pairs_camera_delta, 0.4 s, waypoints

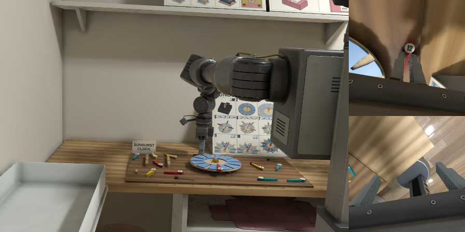R 719 -3 1434, -5 98 18, 89 13 -43, 110. L 114 156 1688, -5 98 19, 18 -17 97, 12. Camera 488, 5 -98 -19

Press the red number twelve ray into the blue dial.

R: position x=-1 y=+0 z=+0 rotation rx=+0.1 ry=-0.7 rz=-0.3 | L: position x=+10 y=-32 z=-17 rotation rx=-0.5 ry=+11.7 rz=+2.2 grip=-4
